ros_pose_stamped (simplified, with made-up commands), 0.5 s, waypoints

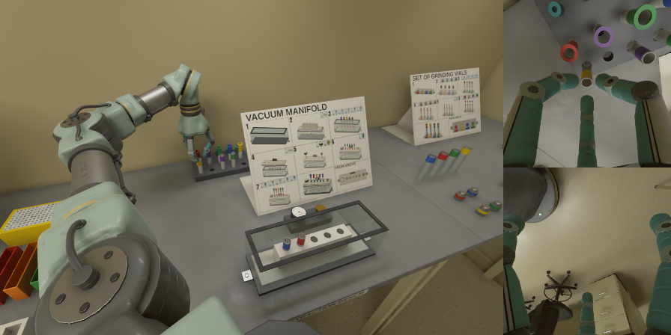R 332 -429 335, 0 0 -100, 14 -99 0, 142, tips 0 -84 145, 73 42 145, -72 42 146. L 330 676 98, 0 0 -100, 97 -25 0, 25, tips 0 20 147, 17 -10 147, -18 -10 146. Base. Head 51 36. Camera 78 69 511, 50 63 -59, 78 -62 0
right_pose: {position: {x: 0.3322, y: -0.4293, z: 0.3345}, orientation: {x: 0.997, y: 0.072, z: 0.002, w: 0.001}}
right_gripper: {position: 0.1421}
right_thumb: {thumb_x: 0.0000, thumb_y: -0.0837, thumb_z: 0.1455}
right_index: {index_x: 0.0730, index_y: 0.0416, index_z: 0.1455}
right_middle: {middle_x: -0.0724, middle_y: 0.0423, middle_z: 0.1458}
left_pose: {position: {x: 0.3302, y: 0.6761, z: 0.0980}, orientation: {x: -0.791, y: -0.611, z: -0.001, w: 0.002}}
left_gripper: {position: 0.0247}
left_thumb: {thumb_x: 0.0000, thumb_y: 0.0203, thumb_z: 0.1467}
left_index: {index_x: 0.0175, index_y: -0.0104, index_z: 0.1468}
left_middle: {middle_x: -0.0177, middle_y: -0.0103, middle_z: 0.1463}
base: {forward: 0.0000, left: 0.0000, turn_left: 0.000}
head: {pan: 0.899, tilt: 0.634}

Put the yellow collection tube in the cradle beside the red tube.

right_pose: {position: {x: 0.3322, y: -0.4294, z: 0.3345}, orientation: {x: 0.997, y: 0.072, z: -0.001, w: 0.000}}
right_thumb: {thumb_x: 0.0000, thumb_y: -0.0838, thumb_z: 0.1454}
right_index: {index_x: 0.0731, index_y: 0.0416, index_z: 0.1454}
right_middle: {middle_x: -0.0724, middle_y: 0.0415, middle_z: 0.1458}
left_pose: {position: {x: 0.3302, y: 0.6761, z: 0.0800}, orientation: {x: -0.791, y: -0.611, z: 0.001, w: -0.002}}
left_gripper: {position: 0.0244}
left_index: {index_x: 0.0176, index_y: -0.0104, index_z: 0.1468}
left_middle: {middle_x: -0.0178, middle_y: -0.0102, middle_z: 0.1462}
base: {forward: -0.0002, left: 0.0003, turn_left: -0.001}
